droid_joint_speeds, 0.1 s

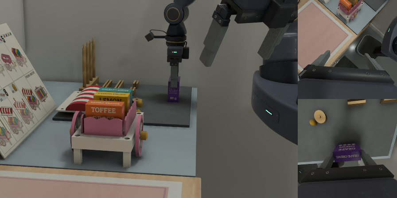R joints 15 30 -23 115 -12 27 -14, 349 -402 74, 0 0 -100, -17 -99 0, 82. L joints 37 2 -3 97 12 74 -107, 356 403 315, 22 -41 -89, -88 -47 0, 110. Torso joints 565. Base. Camera 546 1111 444, -7 -96 -28, -100 7 2

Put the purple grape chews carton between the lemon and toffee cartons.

[-0.28, -0.28, -0.02, 0.02, -0.16, 0.33, -0.01, 0.34, 0.00, 0.00, 0.00, 0.00, 0.00, 0.00, 0.00, 0.00, 0.001, 0.000, 0.000, 0.00]
